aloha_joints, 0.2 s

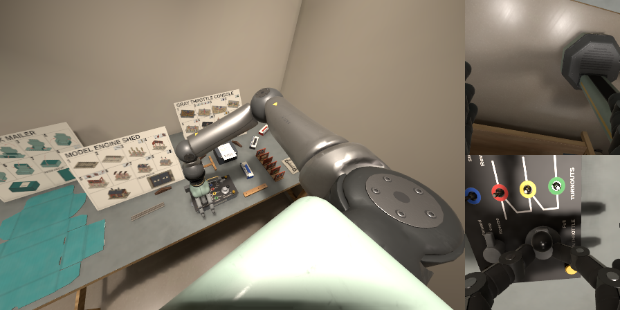R joints 85 26 -114 101 -66 -10 -4, 468 -117 62, 1 -1 -100, -98 19 -1, 14, tips 0 -16 144, 23 79 145, 0 16 146, -23 78 145. L joints 12 146 -25 128 -48 37 -146, 317 484 383, 0 0 -100, 0 -100 0, 126, tips 0 76 145, 23 -74 147, 0 -74 147, -23 -74 147. Torso joints 867. Base. Head -34 49. Camera 118 -43 741, 54 -37 -75, -57 -82 0
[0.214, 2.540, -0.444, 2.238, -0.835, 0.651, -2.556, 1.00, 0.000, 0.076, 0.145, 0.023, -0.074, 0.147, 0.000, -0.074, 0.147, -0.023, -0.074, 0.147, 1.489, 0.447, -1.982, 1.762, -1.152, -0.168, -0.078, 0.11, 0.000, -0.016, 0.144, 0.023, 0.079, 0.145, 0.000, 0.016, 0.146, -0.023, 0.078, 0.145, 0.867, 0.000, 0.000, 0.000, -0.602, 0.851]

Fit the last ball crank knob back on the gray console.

[0.215, 2.541, -0.444, 2.238, -0.835, 0.652, -2.556, 1.00, 0.000, 0.076, 0.145, 0.023, -0.074, 0.147, 0.000, -0.074, 0.147, -0.023, -0.074, 0.147, 1.493, 0.449, -1.980, 1.766, -1.157, -0.164, -0.075, 0.00, 0.000, -0.004, 0.140, 0.023, 0.079, 0.145, 0.000, -0.002, 0.139, -0.023, 0.078, 0.145, 0.867, 0.000, 0.000, 0.000, -0.602, 0.851]
